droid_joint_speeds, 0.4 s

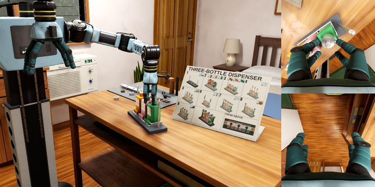R joints 115 21 -101 64 -69 98 133, 555 -125 383, 0 0 -100, 0 100 0, 112, tips 19 -66 131, 19 66 131, -19 66 131, -19 -66 131. L joints 56 64 -59 92 -104 90 -26, 488 372 148, 0 0 -100, 63 -77 0, 39, tips 18 27 131, 19 -28 131, -19 -27 131, -19 27 131. Torso joints 795. Base. Camera 1315 -444 548, -70 64 -31, 67 74 1

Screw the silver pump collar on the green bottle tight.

[0.00, 0.00, 0.00, 0.00, 0.00, 0.00, 0.00, 0.00, 0.000, 0.000, 0.000, 0.000, 0.000, 0.000, 0.000, 0.000, 0.000, 0.000, 0.000, 0.000, -0.03, -0.14, 0.09, -0.14, -0.10, 0.04, 1.73, 0.65, 0.000, 0.000, 0.000, 0.000, 0.000, 0.000, 0.000, 0.000, 0.000, 0.000, 0.000, 0.000, 0.000, 0.000, 0.000, 0.000]
